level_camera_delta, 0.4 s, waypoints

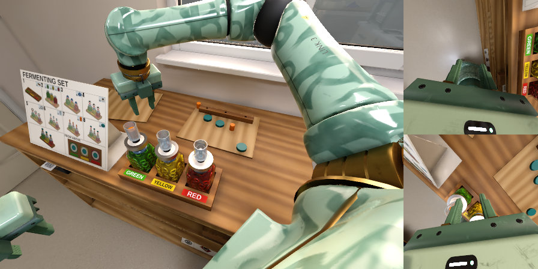R -177 285 400, -15 97 18, 79 0 62, 40. L -321 350 70, -12 98 12, 71 0 71, 40. Base. Head -40 45. Camera 518, 0 71 71, 100 0 0

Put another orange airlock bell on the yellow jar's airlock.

R572555622516511511500 L500500500 B500500500
